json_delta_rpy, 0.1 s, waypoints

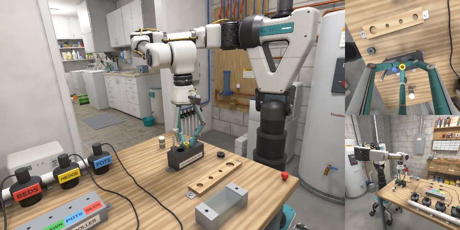R 421 -134 68, 0 0 -100, 65 -76 0, 14, tips 0 -13 199, 11 7 199, -12 7 199. Base. Camera 858 274 365, -65 -70 -30, -71 70 -7

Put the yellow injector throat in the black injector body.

{"arm": {"position": {"x": -0.3, "y": 0.0, "z": -1.4}, "thumb": {"thumb_x": 0.0, "thumb_y": -1.0, "thumb_z": 0.0}, "index": {"index_x": 1.1, "index_y": 0.0, "index_z": 0.0}, "middle": {"middle_x": -1.0, "middle_y": 0.0, "middle_z": 0.0}}, "base": {"forward": 0.3, "left": -0.4, "turn_left": 0.0}}
